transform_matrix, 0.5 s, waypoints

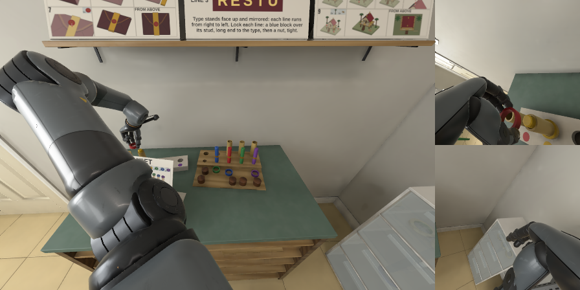R 543 -205 431, 0 0 -100, 100 0 0, 96, tips 17 -13 122, 29 106 123, 6 107 125, -18 107 121. L 137 805 187, -16 -5 -99, 33 -95 0, 35, tips 17 -22 123, 26 -73 125, 6 -74 125, -14 -43 56. Base. Head 52 37. Camera 104 69 635, 49 63 -60, 79 -62 0
right matrix: 0.001 1.000 0.000 0.543 1.000 -0.001 0.001 -0.205 0.001 0.000 -1.000 0.431; gripper: 0.096; thumb: 0.017 -0.013 0.122; index: 0.029 0.106 0.123; middle: 0.006 0.107 0.125; ring: -0.018 0.107 0.121
left matrix: 0.932 0.325 -0.159 0.137 0.321 -0.946 -0.053 0.805 -0.167 -0.002 -0.986 0.187; gripper: 0.035; thumb: 0.017 -0.022 0.123; index: 0.026 -0.073 0.125; middle: 0.006 -0.074 0.125; ring: -0.014 -0.043 0.056
base: 0.000 0.000 0.000
head: 0.908 0.647

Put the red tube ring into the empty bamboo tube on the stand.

right matrix: 0.001 1.000 0.000 0.543 1.000 -0.001 0.000 -0.205 0.000 0.000 -1.000 0.431
left matrix: 0.932 0.321 -0.168 0.099 0.317 -0.947 -0.052 0.838 -0.176 -0.004 -0.984 0.179; gripper: 0.020; thumb: 0.019 -0.046 0.117; index: 0.025 -0.062 0.122; middle: 0.006 -0.062 0.121; ring: -0.013 -0.042 0.056
